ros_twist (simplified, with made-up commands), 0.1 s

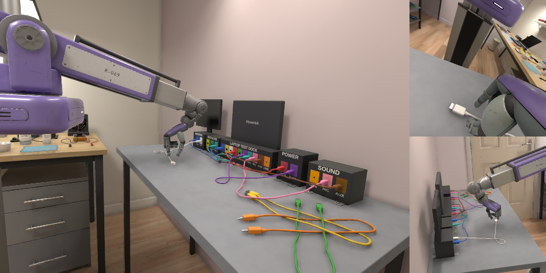R 479 173 41, 0 -16 -99, -99 14 -2, 8, tips 15 28 122, 15 66 123, 6 36 87, -9 32 78, -19 33 70. Base. Camera 285 -716 248, 35 93 -14, 94 -34 5

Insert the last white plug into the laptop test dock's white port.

twist: {linear: {x: -0.020, y: -0.045, z: -0.063}, angular: {x: 0.03, y: -0.03, z: 0.24}}
gripper: {position: 0.008}
thumb: {thumb_x: 0.000, thumb_y: 0.000, thumb_z: 0.000}
index: {index_x: 0.000, index_y: 0.000, index_z: 0.000}
middle: {middle_x: 0.000, middle_y: 0.000, middle_z: 0.000}
ring: {ring_x: 0.000, ring_y: 0.000, ring_z: 0.000}
little: {little_x: 0.000, little_y: 0.000, little_z: 0.000}
cmd_vel: {linear: {x: 0.000, y: 0.000}, angular: {z: 0.00}}
